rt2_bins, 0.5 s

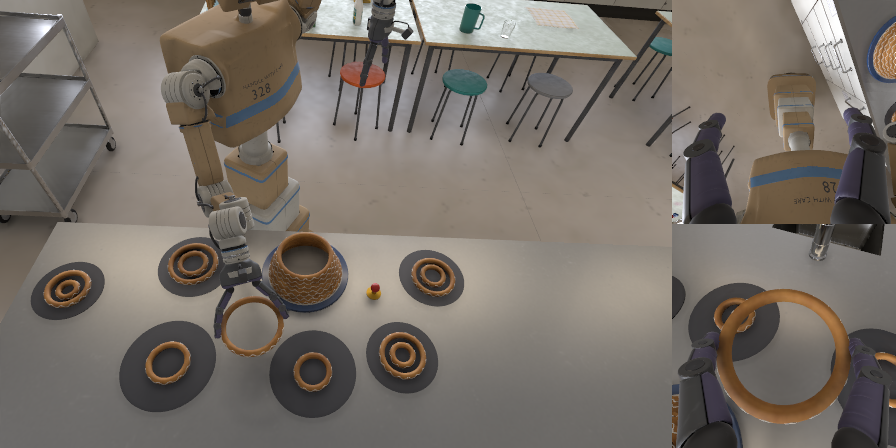R 460 -633 134, 56 -49 -67, -66 -75 -1, 126, tips 0 -77 145, 0 77 144. L 399 70 413, 1 0 -100, 0 -100 0, 126, tips 0 75 146, 0 -74 147. Base. Camera 762 -926 994, -25 59 -77, 88 47 8

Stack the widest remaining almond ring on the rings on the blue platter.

0 45 124 131 127 128 106 6 128 128 128 128 128 128 128 128 128 128 128 128 0 128 128 128 128 128 128 128 128 128
